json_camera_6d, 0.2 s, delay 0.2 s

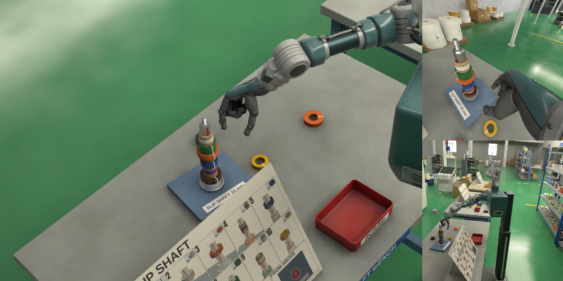R 61 -32 1737, -13 93 33, -90 -25 35, 29, tips 15 17 125, 15 77 126, 6 43 74, -10 40 66, -21 39 60. Base. Camera 1396, -8 -68 -73
{"arm": {"position": [0.061, -0.032, 1.737], "rotation": [-0.407, 0.256, -0.877, -0.903, -0.254, 0.346], "gripper": 0.029, "thumb": [0.015, 0.017, 0.125], "index": [0.015, 0.077, 0.126], "middle": [0.006, 0.043, 0.074], "ring": [-0.010, 0.040, 0.066], "little": [-0.021, 0.039, 0.060]}, "base": [0.000, 0.000, 0.000]}

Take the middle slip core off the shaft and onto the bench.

{"arm": {"position": [0.010, -0.061, 1.683], "rotation": [-0.368, 0.264, -0.891, -0.923, -0.216, 0.317], "gripper": 0.030, "thumb": [0.014, 0.016, 0.125], "index": [0.015, 0.078, 0.126], "middle": [0.006, 0.043, 0.075], "ring": [-0.010, 0.040, 0.066], "little": [-0.021, 0.039, 0.060]}, "base": [0.000, 0.000, 0.000]}
